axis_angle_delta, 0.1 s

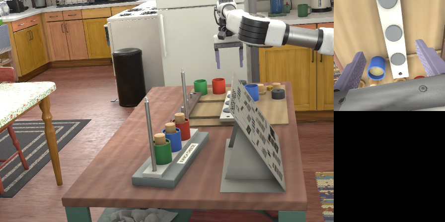R 692 -261 1060, -1 1 -100, 100 4 -1, 78. Base. Camera 530 1575 1501, 22 -92 -31, -98 -20 -10

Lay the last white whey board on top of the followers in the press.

position: 0.5 -2.1 -5.8; rotation: -0.20 -0.18 -0.96 2.6
base: 0.0 0.0 0.0
